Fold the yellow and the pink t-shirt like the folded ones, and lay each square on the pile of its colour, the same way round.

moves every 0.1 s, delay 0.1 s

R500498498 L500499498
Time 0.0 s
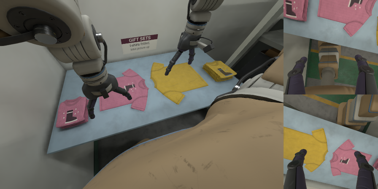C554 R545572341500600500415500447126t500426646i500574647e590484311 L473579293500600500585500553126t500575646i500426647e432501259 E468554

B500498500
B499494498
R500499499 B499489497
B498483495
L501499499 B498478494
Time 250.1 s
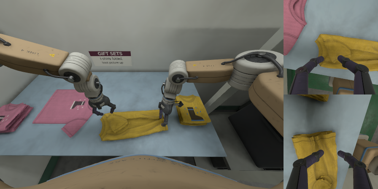C552 R530633305491596472506473404037t500473646i500526647e578543304 L450622312499600500597501525036t500527646i500474646e406522300 E500552

B489544490
B490543491
B492535493
B495520496
B498507496
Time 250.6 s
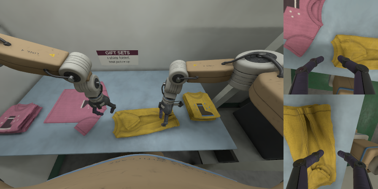C552 R531633306492596472506473404037t500473646i500526647e584543306 L452622313501600500597499525036t500527646i500474646e411522301 E500552

B499501490
B499501480
B499503469
B499505458
B498506448
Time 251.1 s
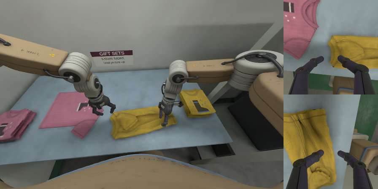C552 R531633306491596472506472404037t500473646i500526647e581543305 L451622312500600500597500525036t500527646i500474646e408522300 E500552

B498506440
B498507433
B498507428
B497508424
B497508419
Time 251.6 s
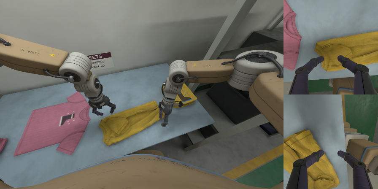C552 R531633306491596472506472404037t500473646i500526647e579543307 L451622312500600500597500525036t500527646i500474646e406522298 E500552

B497509419
B498509418
B498508421
B498507425
B497507429
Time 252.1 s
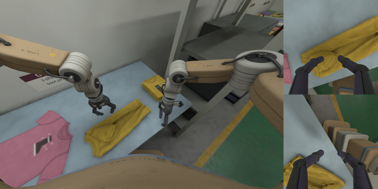C552 R531633306491596472506472404037t500473646i500526647e579543307 L451622312500600500597500525036t500527646i500474646e407522298 E500552

B497507435
L500499498500500500500 B498506442
L500499499 B498505451
B499504461
B499503472
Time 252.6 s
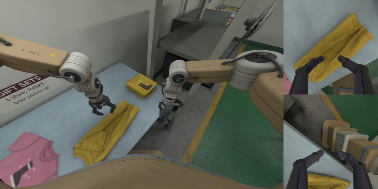C552 R531633306491596472506472404037t500473646i500526647e580543306 L451622312500600500597500525036t500527646i500474646e407522299 E500552

B499502483
hold
hold
hold
hold
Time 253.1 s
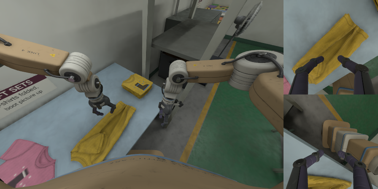C552 R531633306491596472506472404037t500473646i500526647e581543305 L451622312500600500597500525036t500527646i500474646e408522300 E500552

R498499500 L501499501500499500500
R485499507502504503500 L503500509500496500500
R471499515505508505500 L506501519499492499500
R466499518506509506500 L506502523499490499500
R465499518506509506500 L506503523499490499500
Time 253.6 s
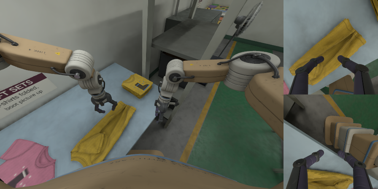C552 R522633310485596477500477403037t500473646i500526647e578544305 L453623318501600499594500533036t500527646i500474646e410523301 E500552

R467500517506509506500 L506504522500490499500
R468500517506509506500 L507504522500490499500
R471500515506509507500 L506504519500490500500
R472501514506510507500 L506505519500490500500
R474501513506510507500 L505506518499490499500
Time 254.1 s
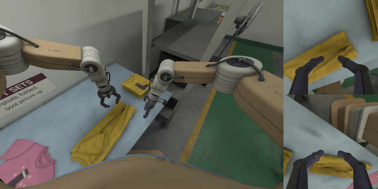C552 R503634321471595491484486402037t500473646i500526647e570548305 L456626331502600497586499552036t500527646i500474646e418528304 E500552

R476501512506509506500 L505506516499490499500
R478501511506509506500 L504507514500490499500
R480502510506509506500 L504507513500490500500
R481502508506509507500 L504507512500490500500
R484502507506509507500 L504507511500490499500
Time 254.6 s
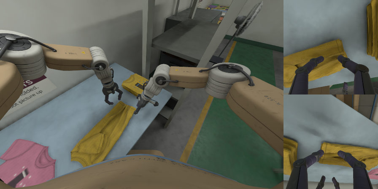C552 R492635327461592505471493405037t500473646i500526647e567552304 L458630339504600496576500565036t500527646i500474646e423533305 E500552

R486503506506510506500 L503508509500490499500
R488504505506510506500 L503509507500490499500
R490503504506509507500 L502509506500490499500
R493503502506509507500 L502509504499490499500
R495504501506509506500 L502509502499490500500
